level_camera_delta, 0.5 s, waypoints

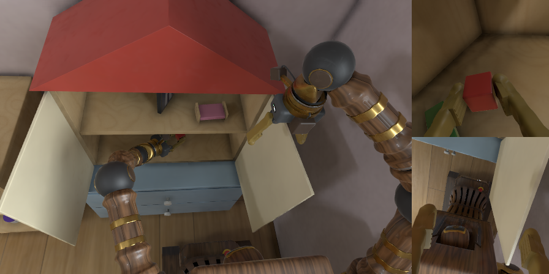R 217 457 285, 0 100 0, 100 0 9, 100. L 8 927 547, 69 33 65, 68 0 -73, 31. Camera 1500, 11 85 51, 99 -13 0

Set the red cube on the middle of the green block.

R500500500500500500500 L446503528498449501470
